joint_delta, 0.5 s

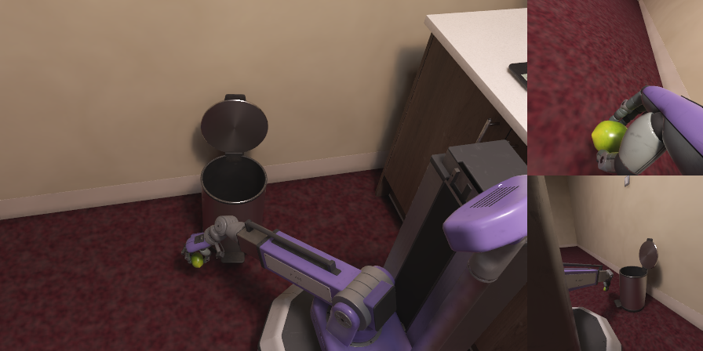R joints 57 70 86 34 -46 -61, 446 -461 137, -1 0 -100, 97 -26 -1, 40, tips 16 17 122, 21 71 123, 4 74 124, -13 66 120, -27 68 107. Torso joints 36. Camera 538 564 1714, -20 -65 -73, -97 23 6

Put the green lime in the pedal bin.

R508551484454472585485t501518496i499489498m500492498r500500500l500500500
